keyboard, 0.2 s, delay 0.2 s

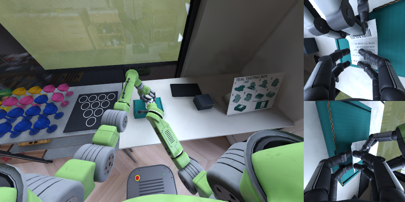R -8 624 433, -9 70 70, -9 -71 70, 0, tips 18 -12 143, 18 3 140, -18 4 141, -18 -10 143. L -3 629 504, 49 87 -7, -87 50 4, 20, tips 19 17 147, 18 -18 147, -18 -18 147, -18 16 146. Base. Head -7 52. Camera 1481, 0 78 62, 100 0 0

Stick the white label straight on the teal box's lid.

R> s2 z4 thumb 0 -3 1 index 0 2 0 middle 0 4 1 ring 0 -4 1 L> z10 ring 0 1 0
